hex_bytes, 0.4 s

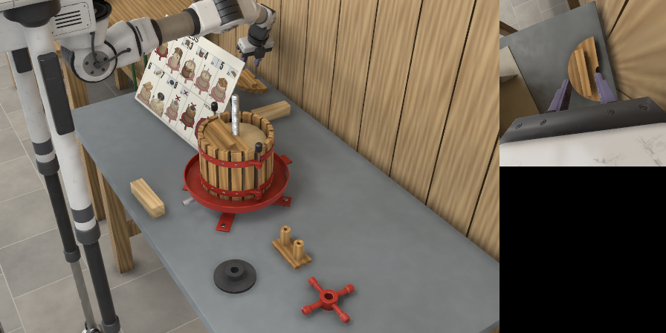R 2 961 1819, -20 92 34, 88 1 47, 44. Base. Camera 1048, 0 61 79, 100 0 0

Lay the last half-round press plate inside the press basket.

75680698380080080098D800800800
